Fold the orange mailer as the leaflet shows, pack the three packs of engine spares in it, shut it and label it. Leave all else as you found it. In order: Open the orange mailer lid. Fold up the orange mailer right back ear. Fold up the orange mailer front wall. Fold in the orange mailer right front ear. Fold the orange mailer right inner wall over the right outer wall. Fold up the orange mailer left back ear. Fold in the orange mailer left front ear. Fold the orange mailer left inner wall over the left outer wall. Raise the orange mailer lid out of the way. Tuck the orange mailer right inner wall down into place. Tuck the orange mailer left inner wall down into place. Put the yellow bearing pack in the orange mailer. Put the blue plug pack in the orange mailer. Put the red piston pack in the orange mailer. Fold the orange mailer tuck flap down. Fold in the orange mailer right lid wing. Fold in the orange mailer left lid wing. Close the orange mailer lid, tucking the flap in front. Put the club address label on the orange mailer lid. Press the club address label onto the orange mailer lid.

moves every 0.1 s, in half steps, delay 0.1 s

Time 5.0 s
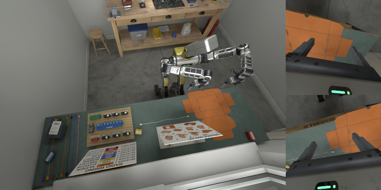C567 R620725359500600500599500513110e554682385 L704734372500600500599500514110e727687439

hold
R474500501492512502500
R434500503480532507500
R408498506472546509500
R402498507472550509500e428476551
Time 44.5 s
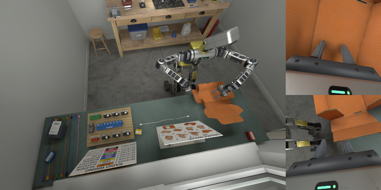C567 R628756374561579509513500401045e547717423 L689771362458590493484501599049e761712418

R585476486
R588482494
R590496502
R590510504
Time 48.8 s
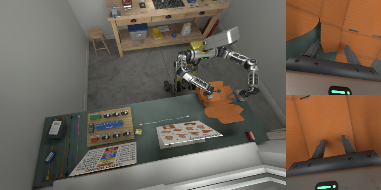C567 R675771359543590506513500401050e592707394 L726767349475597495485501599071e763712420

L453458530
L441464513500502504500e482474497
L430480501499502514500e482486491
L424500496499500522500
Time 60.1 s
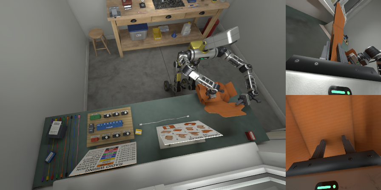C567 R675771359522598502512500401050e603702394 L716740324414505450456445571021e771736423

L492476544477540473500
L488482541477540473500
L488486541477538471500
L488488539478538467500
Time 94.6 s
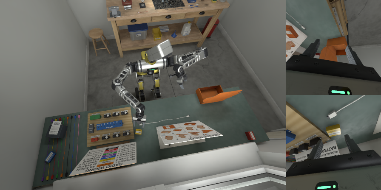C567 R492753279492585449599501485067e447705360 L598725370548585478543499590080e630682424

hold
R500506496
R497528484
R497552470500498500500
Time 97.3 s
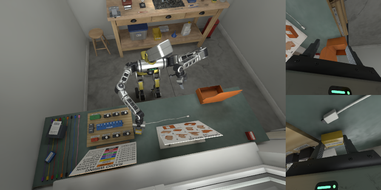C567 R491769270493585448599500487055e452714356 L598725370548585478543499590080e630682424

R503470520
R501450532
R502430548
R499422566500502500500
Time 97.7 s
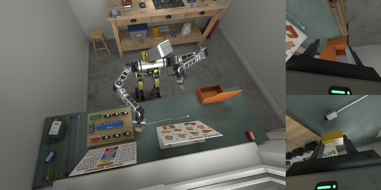C567 R491759276493585447599500487055e449709358 L598725370548585478543499590080e630682424

R492428582500504500500
R484432595500506500500
R481436601502506500500
R481438603502506500500e454464550
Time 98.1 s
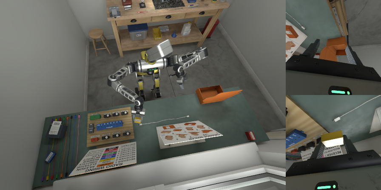C567 R489744294492585447599499484055e438699367 L598725370548585478543499590080e630682424

R481442605502508502500e458466552
R479448609502508502500e460474552
R479454611502508500500e458482550
R479462615500506500500e460486550
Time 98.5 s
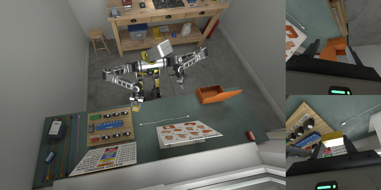C567 R485731318489585448598500479055e429693378 L598725370548585478543499590080e630682424

R479470619500506500500e462490550
R479478619502506500500e466494548
R481484611502506500500e472496543
R487490569
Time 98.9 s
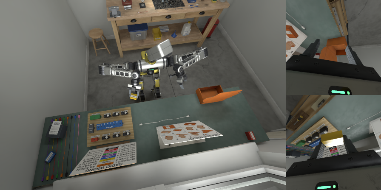C567 R481725343487584448597499475055e420690389 L598725370548585478543499590080e631682424

R495496524
hold
hold
R500502500502500502500
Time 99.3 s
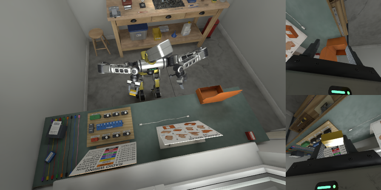C567 R480724349487585448597499474055e418690392 L598725370548585478543499590080e631682424

B500500497
B500500490
B500500483
B500500476
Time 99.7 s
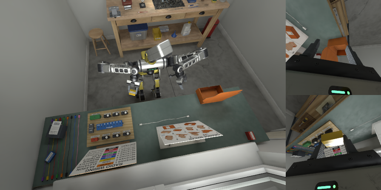C567 R478724350485585449596501472055e417690393 L596725369548585477545499590080e630682423

B500500470
B500500464
L498500498 B500500458
B500500451
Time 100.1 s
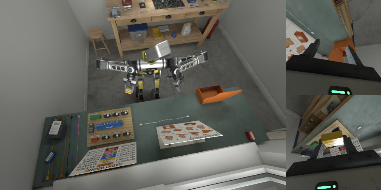C567 R468724355480585451593500463055e413690403 L588725362545585473553499585080e628682413

B500500446
B500500441
R498498502 B500500436
B500500432
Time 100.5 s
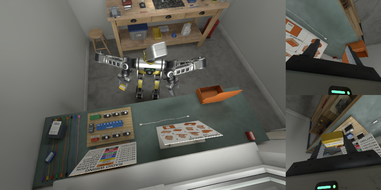C567 R453724365472585455585500448055e407690421 L572725352540585465567499574080e620682396

B500500428
B500500425
B500500422
R500500500500502500500 B500500420
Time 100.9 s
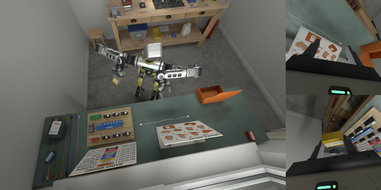C567 R436724383463585462571500430055e404690447 L550725343531585457582499558080e607682376

B500500418
B500500417
B500500417
B500500417
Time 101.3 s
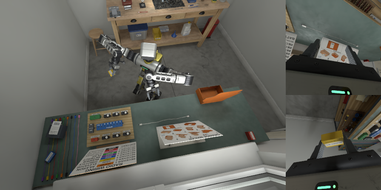C567 R423724407454585473551500414055e408690477 L523725339520585451593499536080e586682358

B500500417
B500500418
B500500421
B500500423
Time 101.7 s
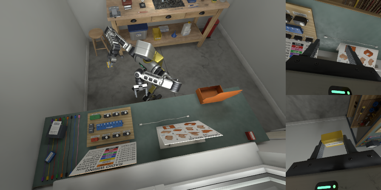C567 R416724433449585486528500404055e419690505 L495725343507585448599499511080e561682344

B500500426
B500500429
B500500433
B500500437
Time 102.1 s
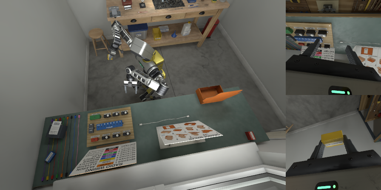C567 R415724457447585497506500400055e434690527 L473725352495585447599499489080e537682338

B500500442
B500500447
R500500498 B500500453
B500500459
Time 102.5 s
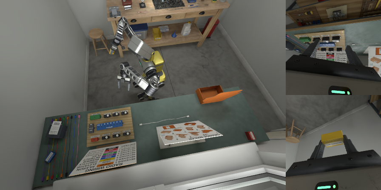C567 R418724475448585506488500401055e450690542 L457725362486585449596499472080e517682338

B500500465
B500500472
L502500500 B500500478
B500500485
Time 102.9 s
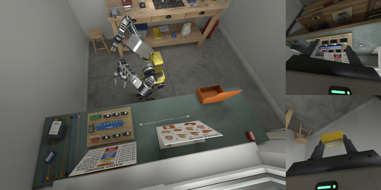C567 R422724486448585512478500402055e461690549 L449725369481585451593499462080e505682339

R500500498500498500500 L502500498 B500500492
B501500497
B506500500
B513500501
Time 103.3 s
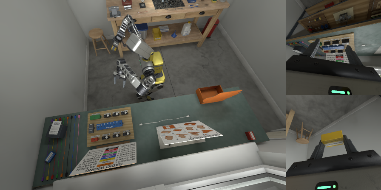C567 R422724488449585512477500403055e464690551 L447725370479585451592499460080e502682339

B520500500
B527500500
B533500500
B539500500
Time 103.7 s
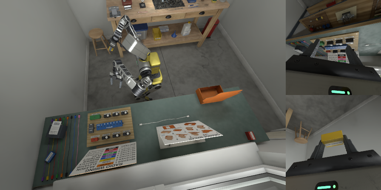C567 R413724485448585512477500403055e456690549 L438724368479585451592499460080e494682337

B545500500
B551500500
B555500500
B559500500
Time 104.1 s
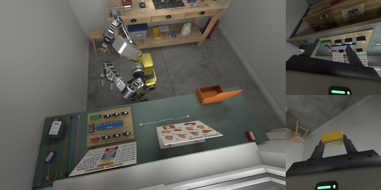C567 R392724481449585512477500403055e437690545 L417725364479585451592499460080e475682333

B563500500
B566500500
B568500500
B570500500
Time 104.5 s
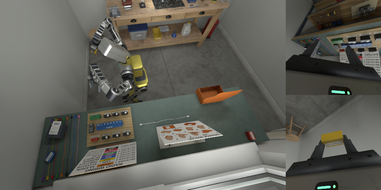C567 R365724476449585512477500403055e410690539 L390725358480585451592499460080e448682328

B572500500
B572500500
B571500500
B570500500
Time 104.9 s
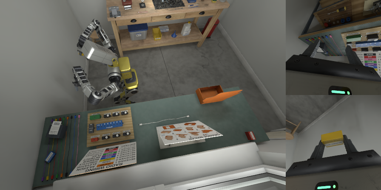C567 R334724469449585512477500403055e379690533 L359725352480585451592499460080e417682321

B568500500
B566500500
B563500500
B559500500
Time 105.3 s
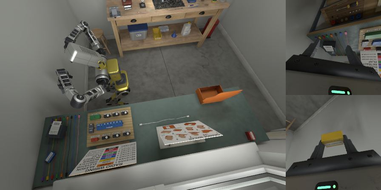C567 R305724463449585512477500403055e349690527 L329725346480585451592499460080e388682315

B554500500
B550500500
B545500500
B539500500
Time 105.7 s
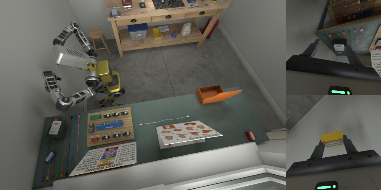C567 R282724458449585512477500403055e325690522 L306725341480585451592499460080e364682310

B532500500
B526500500
B520500500
B513500500
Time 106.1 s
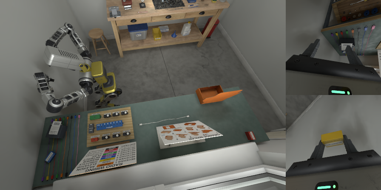C567 R268724456449585512477500403055e311690519 L293725338480585451592499460080e349682307

hold
hold
hold
hold
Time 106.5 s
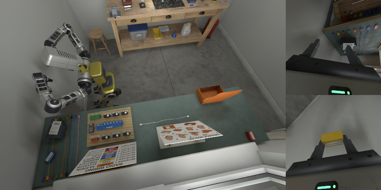C567 R267724455449585512477500403055e308690518 L291725338480585451592499460080e346682307

hold
L506504452504500498500
L511508401508500496500
L512512379510500496500
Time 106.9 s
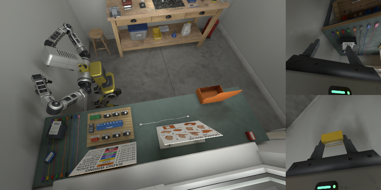C567 R267724456449585512477500403055e308690518 L292725331480586453592499460080e348684304

L513510383510502496500e560572445
L513508385510502496500e556568457
L513508383508500496500e546564466
L513510383508500496500e539560474
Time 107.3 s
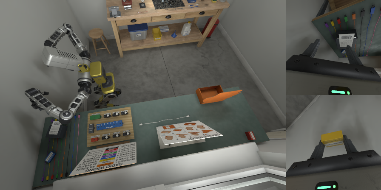C567 R267724455449585512477500403055e308690518 L295727305483590461591499459080e360700291

L513510383508500496500e533554480
L513512383508502496500
L513516383508502496500
L513522385508500496500
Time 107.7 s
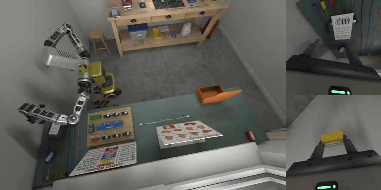C567 R267724455449585512477500403055e308690518 L298730279486593467591499458080e367712287

L515528387508500498500
L517536389508500498500
L517540389508500496500
L517546393508502496500
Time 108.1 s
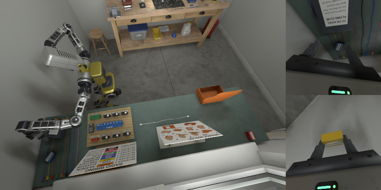C567 R267724455449585512477500403055e308690518 L301737255488596474591500458080e369718285

L517550395506502498500
L519554395506500498500
L518548403506500496500
L509528440
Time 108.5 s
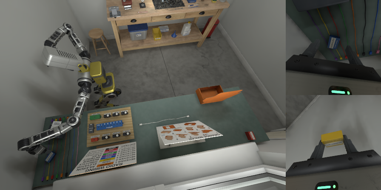C567 R267724455449585512477500403055e308690518 L306749232491598481590500457080e366718285

hold
L498498498
hold
L496502496
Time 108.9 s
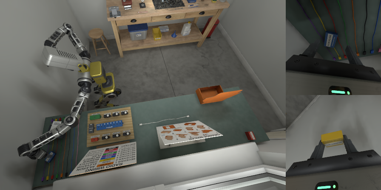C567 R267724455449585512477500403055e308690518 L306751227491598481590500457080e361717286

L479522483
L465546472
L471570471
L485578479
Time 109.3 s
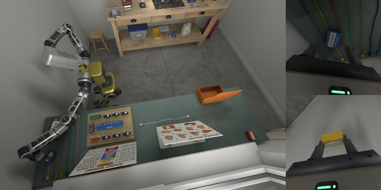C567 R266724455449585512477500403055e308690518 L301758223492598481590500457080e355717286

L495564486
L496540492500500502497
L498518496
L500506498500500500497
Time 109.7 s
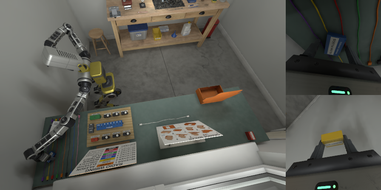C567 R266724455449585512477500403055e308690518 L300770221491598481590500457077e351721286

L500500500500500500497
L500500502500500500497
L500500500500500500497
L500500500500500500497
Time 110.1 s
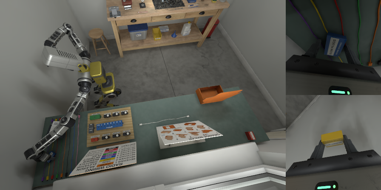C567 R267724455449585512477500403055e308690518 L300770221491598481590500457071e351721286

L500500500500500500497
L500498500500500500497
L500500500500500500497
L500500500500500500497
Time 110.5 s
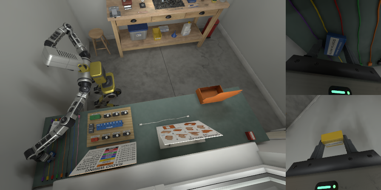C567 R267724455449585512477500403055e308690518 L300770221491598481590500457065e351721286

L500500500500500500497
L500500500500500500497
L500500500500500500497
L500500500500500500497
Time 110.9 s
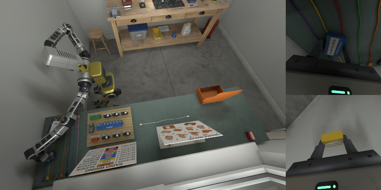C567 R267724455449585512477500403055e308690518 L300770221491598481590500457059e351721286

L500500500500500500497
L500500500500500500497
L500500500500500500497
L500500500500500500497
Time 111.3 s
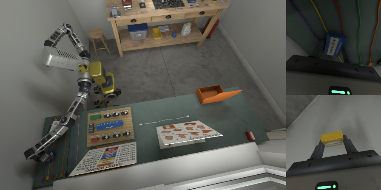C567 R267724455449585512477500403055e308690518 L300770221491598481590500457053e351721286

L500500500500500500497
L500500500500500500497
L500500500500500500497
hold
L500500500500500500497
L500500500500500500497
L500500500500500500497
L500500500500500500497
hold
L500500500500500500497
hold
L500498500
L500486502
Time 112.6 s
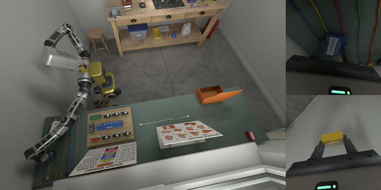C567 R267724455449585512477500403055e308690518 L300770221491598481590500457049e351721286

L502474504
L502470506
L504466508
L505444514
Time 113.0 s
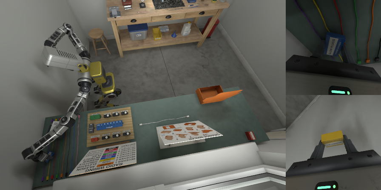C567 R267724455449585512477500403055e308690518 L300765222491598481590500457049e352720286

L505422526500502500500
L497420554500508500500
L490434585500514500500
L485446603500518500500
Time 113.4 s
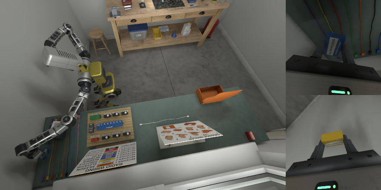C567 R267724455449585512477500403055e308690518 L300749231490598481588500453049e357716286

L481452611500518500500
L479456615502518498500
L481458617502520498500
L481462617502520500500e506486504
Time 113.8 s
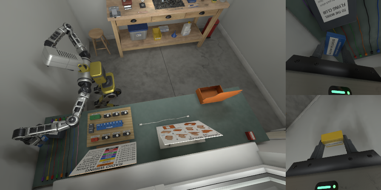C567 R266724455449585512477500403055e308690518 L296739255488598482581499442049e364717285

L483464619502520500500
L486468623502518500500
L488474623502516500500
L490480623502512500500
